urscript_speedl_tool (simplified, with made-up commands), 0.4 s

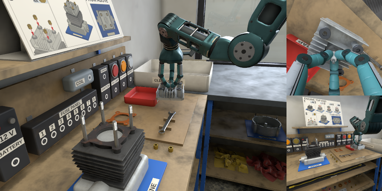R 104 273 804, 0 100 -1, -23 -1 -97, 5, tips 0 -11 152, 8 5 152, -10 6 152. Base. Camera 1231, -1 37 93, 100 4 0

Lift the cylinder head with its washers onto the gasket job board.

speedl(in_tool([0.052, -0.057, 0.087, 0.00, 0.01, 0.27]), a=5)
rq_move(203)
set_thumb([0.000, 0.000, 0.000])
set_index([0.000, 0.000, 0.000])
set_middle([0.000, 0.000, -0.002])
set_base([0.000, 0.000, 0.000])
